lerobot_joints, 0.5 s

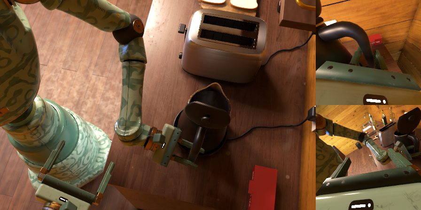R joints 71 -5 -72 43 -70 100 -107, 414 159 335, -61 77 -19, 78 57 -25, 110. L joints 19 41 -48 90 117 84 53, 519 412 126, 76 60 -24, 50 -78 -38, 36. Torso joints 531. Camera 645 218 1045, -33 19 -93, 53 85 -2
{"right_j1.pos": 70.5, "right_j2.pos": -5.1, "right_j3.pos": -72.0, "right_j4.pos": 42.5, "right_j5.pos": -70.1, "right_j6.pos": 100.4, "right_j7.pos": -107.5, "right_grip.pos": 100, "left_j1.pos": 19.4, "left_j2.pos": 40.5, "left_j3.pos": -47.7, "left_j4.pos": 89.7, "left_j5.pos": 117.5, "left_j6.pos": 84.1, "left_j7.pos": 53.5, "left_grip.pos": 33, "t1.pos": 530.8}

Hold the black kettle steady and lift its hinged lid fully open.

{"right_j1.pos": 70.4, "right_j2.pos": -4.9, "right_j3.pos": -71.9, "right_j4.pos": 43.0, "right_j5.pos": -70.1, "right_j6.pos": 100.2, "right_j7.pos": -107.2, "right_grip.pos": 100, "left_j1.pos": 19.2, "left_j2.pos": 40.2, "left_j3.pos": -47.7, "left_j4.pos": 88.8, "left_j5.pos": 117.0, "left_j6.pos": 83.6, "left_j7.pos": 54.5, "left_grip.pos": 43, "t1.pos": 530.9}
